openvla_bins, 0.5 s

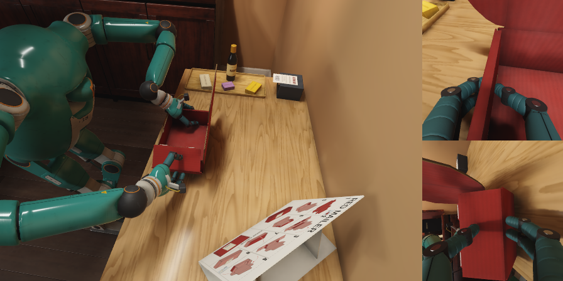R -102 84 768, 34 -24 91, -8 96 28, 42, tips 0 -30 145, 12 29 146, -12 29 147. L -64 -81 1023, 69 44 57, 3 78 -63, 4, tips 0 9 143, 12 -11 146, -12 -12 145. Base. Camera 1499, 3 -68 -73

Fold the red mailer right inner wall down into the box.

132 107 155 99 134 132 86 128 128 128 128 128 128 128 128 128 128 128 128 128 128 128 0 128 128 128 128 128 128 128 128 128 128 128 128
